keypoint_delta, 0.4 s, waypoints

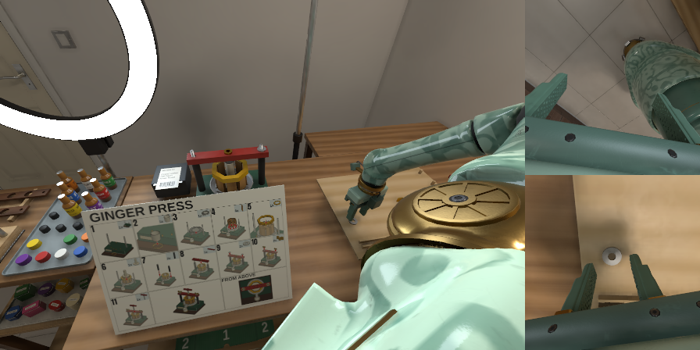R 306 555 438, 0 100 0, 91 0 42, 44. L -310 643 -250, 1 100 0, 70 0 71, 110. Base. Head -45 41. Camera 1425, 0 66 75, 100 0 0

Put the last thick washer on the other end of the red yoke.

R499529500 L500500500 B500500500
